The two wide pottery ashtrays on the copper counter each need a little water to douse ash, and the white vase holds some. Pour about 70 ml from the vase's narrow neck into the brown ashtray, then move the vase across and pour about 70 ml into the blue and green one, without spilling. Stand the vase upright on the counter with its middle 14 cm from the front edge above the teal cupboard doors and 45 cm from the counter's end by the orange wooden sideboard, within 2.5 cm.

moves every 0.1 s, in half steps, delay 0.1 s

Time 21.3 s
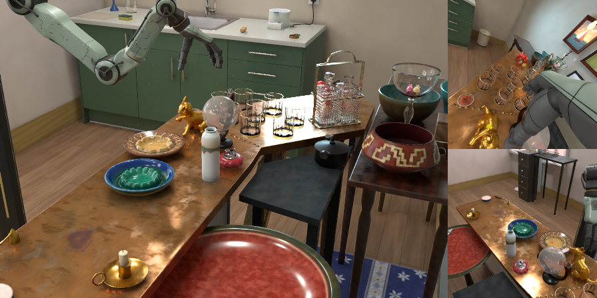C525 R479633716500600500592500538115t519487648i527625649m505626650r484626645e397639716

hold
R492500493503504499500t500503501i500496501m500496500r500496500
R480498484505508498500t500507501i500493501m500493500r500493500
R467498469510516495500t500510501i500491500m500490500r500490500
R455498452515522495500t500511500i500491500m500489500r500490500
R451502436517526493500t500501500i500501500m500499500r500494500
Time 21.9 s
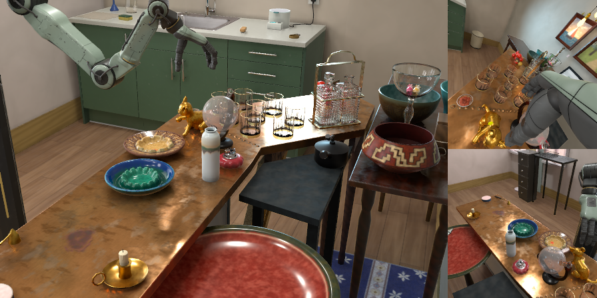C525 R472632710504600507596494527098t520498649i527614650m505615650r484615645e392644712

R451506423517530493500t500511501i500494501m500496500r500495500
R454512414520532492500t500502500i500498500m500498500r500499500
R459516407520530492500t500503500m500495500r500498500
R465520402519530494500t500499499i500498499
R470522400517530493500t500511500i500495500m500496500
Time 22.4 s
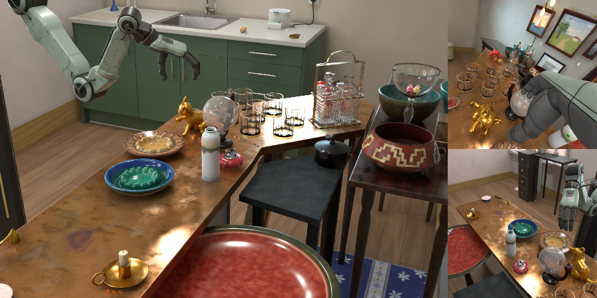C525 R461635686516596523599485496089t520503649i527611650m505610650r484611645e376652700

R475526398518530492500t500499500i500501500m500499500r500499500
R479528397518530492500t500503500i500498500m500499500
R485530399517530493500t500495500i500501500m500501500
R491530399517530493500
R496534399518530492500
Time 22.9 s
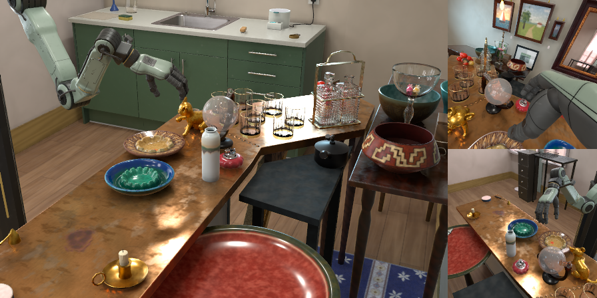C525 R457643658531589533592481465086t520504649i527609650m505609650r484610645e365655692

R500536400518530492500
R505538404516532491500
R510540408516532491500
R515542416518532492500
R521540423518532492500
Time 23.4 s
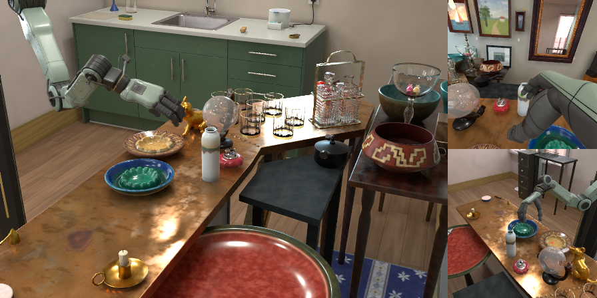C525 R459653632548579538576484437087t520503649i527610650m505610650r484610645e360655686

R527540431517532493500
R532540441515532493500
R538542454516534491500
R543540469518534492500
R547536483515530493500
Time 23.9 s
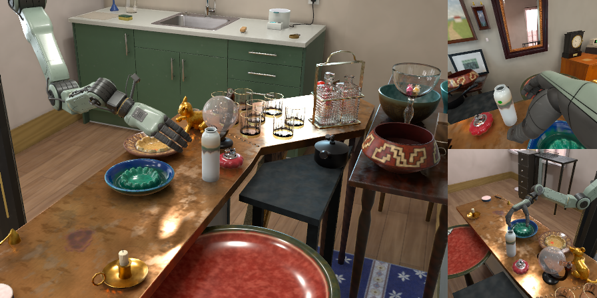C525 R468664616565568534552493415087t520503649i527610650m505610650r484610645e361653685

R546532495513528492500
R539526503513524494500
R531518509508516496500
R520510509503510497500
hold
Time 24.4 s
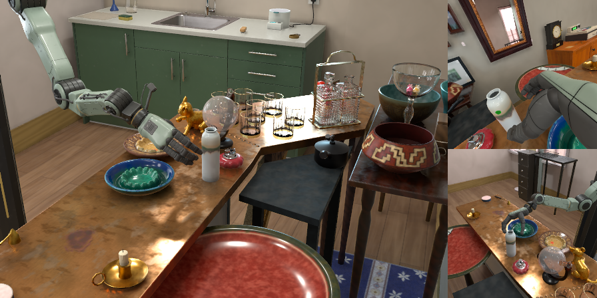C525 R478670615574561528535500406087t520503649i527610650m505610650r484610645e365654689

hold
hold
R501502503
R513512507
R524522511m500498500r500498500
R533528514t500502500i500497500m500497500r500497500
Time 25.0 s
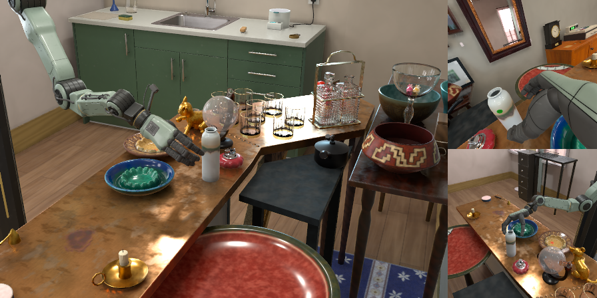C525 R480672616574561528535500406087t520503649i527610650m505610650r484610645e366653690

R536530517t500506500m500498500r500495500
R537526515t500499500i500500499r500499500
R535522515t500500499i500498500m500496500r500497500
R531516513t500502499i500495500m500495500r500495500
R524512509t500503500i500494500m500495500
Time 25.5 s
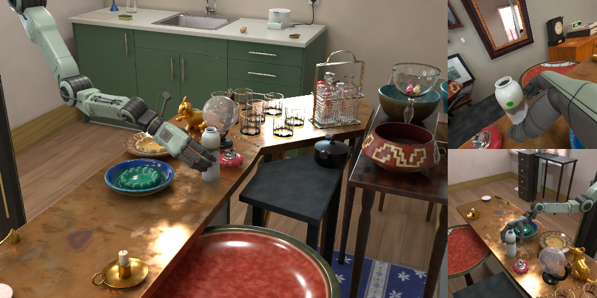C525 R490679621574561528535500406082t520505649i527607650m505605650r484605645e372650691

R513504505t500505500i500495500m500495500r500495500
Rt500505500i500495500m500495500r500495500
Ri500495500m500495500r500495500
Rt500505500i500495500m500495500r500495500
Rt500505500i500495500m500495500r500495500
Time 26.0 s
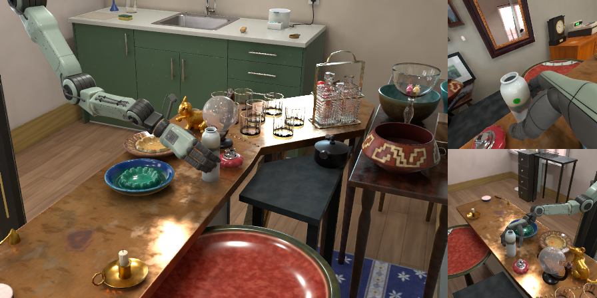C525 R492680621574561527535500406067t520512649i527598650m505598650r484597645e373649691

Rt500505500i500495500m500501500r500495500
Rt500504500i500495500r500495500
Rt500504500i500495500r500495500
Rt500504500i501500500r500495500
Rt500504500i500501500r500495500
